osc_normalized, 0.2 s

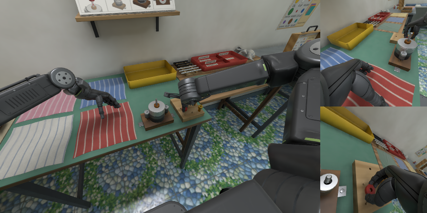R 472 -280 50, 0 0 -100, 75 -66 0, 21, tips 13 20 104, 20 54 106, 5 54 105, -8 35 48, -18 34 43. L 536 50 85, -52 -23 -83, -72 63 28, 81, tips 13 10 103, 18 -89 104, 3 -90 105, -11 -90 102, -24 -88 86. Base. Head -20 45. Camera 130 -28 467, 66 -24 -71, -34 -94 0

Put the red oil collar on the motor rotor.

[-0.001, 0.000, 0.042, 0.000, 0.000, 0.000, 0.84, 0.000, -0.009, 0.003, 0.000, 0.000, 0.000, 0.000, 0.006, 0.001, -0.003, 0.006, -0.003, 0.000, 0.000, 0.000, 0.000, 0.000, 0.000, 0.000, 0.000, 0.000, -1.00, 0.000, 0.000, 0.000, 0.000, 0.000, 0.000, 0.000, 0.000, 0.000, 0.000, 0.000, 0.000, 0.000, 0.000, 0.000, 0.000, 0.000, 0.000, 0.000, 0.000]
